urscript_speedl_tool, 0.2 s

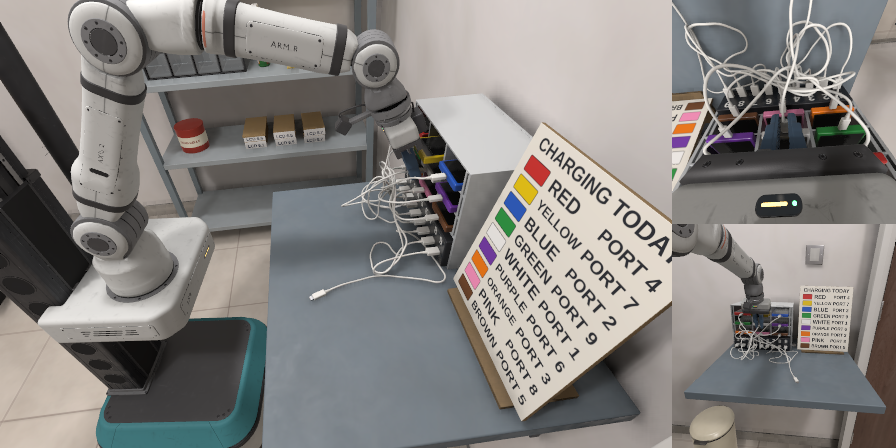R 131 374 575, 36 93 4, -11 1 99, 11. Camera 508, -3 66 75, 100 5 0

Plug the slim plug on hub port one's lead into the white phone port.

speedl(in_tool([-0.024, -0.004, 0.006, 0.00, 0.00, 0.00]), a=5)
rq_move(255)
